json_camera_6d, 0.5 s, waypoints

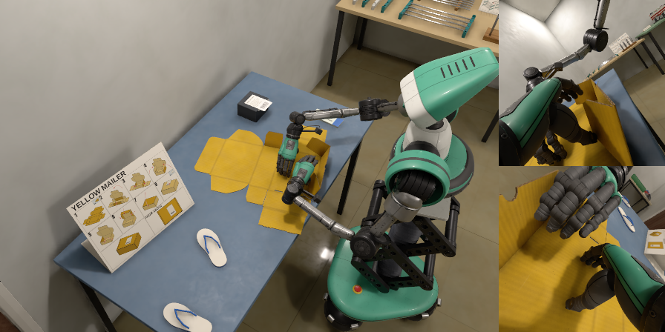R 180 5 1946, -1 67 74, -33 70 -64, 80, tips 15 -2 124, 21 93 126, 4 93 125, -12 95 122, -28 96 106. L 260 27 1865, 29 6 96, -34 94 4, 80, tips 14 1 125, 21 -94 125, 4 -95 125, -12 -95 122, -28 -95 107. Base. Camera 1462, 0 -67 -74
{"right": {"position": [0.180, 0.005, 1.946], "rotation": [0.946, 0.249, -0.210, -0.325, 0.696, -0.640], "gripper": 0.080, "thumb": [0.015, -0.002, 0.124], "index": [0.021, 0.093, 0.126], "middle": [0.004, 0.093, 0.125], "ring": [-0.012, 0.095, 0.122], "little": [-0.028, 0.096, 0.106]}, "left": {"position": [0.260, 0.027, 1.865], "rotation": [0.896, 0.334, -0.293, -0.336, 0.941, 0.043], "gripper": 0.080, "thumb": [0.014, 0.001, 0.125], "index": [0.021, -0.094, 0.125], "middle": [0.004, -0.095, 0.125], "ring": [-0.012, -0.095, 0.122], "little": [-0.028, -0.095, 0.107]}, "base": [0.000, 0.000, 0.000]}

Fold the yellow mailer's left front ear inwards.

{"right": {"position": [0.181, 0.012, 1.956], "rotation": [0.945, 0.244, -0.217, -0.327, 0.701, -0.634], "gripper": 0.078, "thumb": [0.015, 0.000, 0.125], "index": [0.021, 0.094, 0.125], "middle": [0.004, 0.093, 0.126], "ring": [-0.012, 0.095, 0.122], "little": [-0.028, 0.096, 0.106]}, "left": {"position": [0.260, 0.027, 1.866], "rotation": [0.896, 0.331, -0.295, -0.333, 0.942, 0.045], "gripper": 0.078, "thumb": [0.015, -0.001, 0.125], "index": [0.021, -0.094, 0.126], "middle": [0.004, -0.095, 0.125], "ring": [-0.012, -0.095, 0.122], "little": [-0.028, -0.096, 0.107]}, "base": [0.000, 0.000, 0.000]}
